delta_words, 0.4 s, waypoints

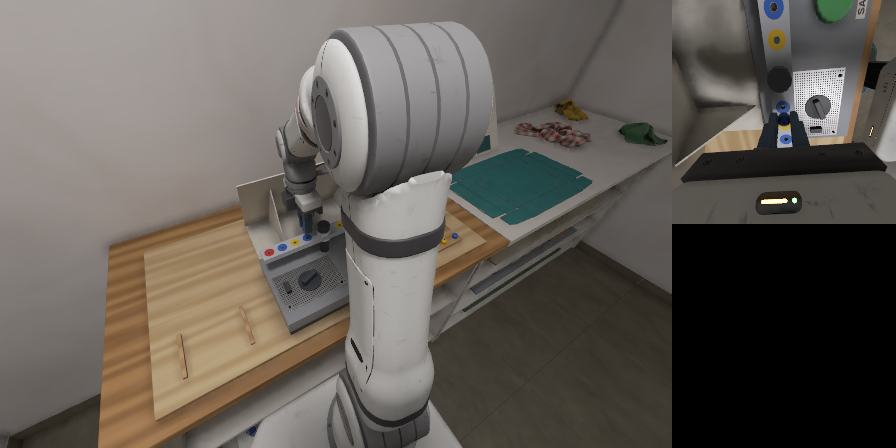R -77 473 494, 0 100 1, 50 1 -87, 16. Base. Camera 660, 0 69 73, 100 0 0

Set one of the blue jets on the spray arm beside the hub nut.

R left 2 down 1 away 1 tipaway 0 close 9 B500500500
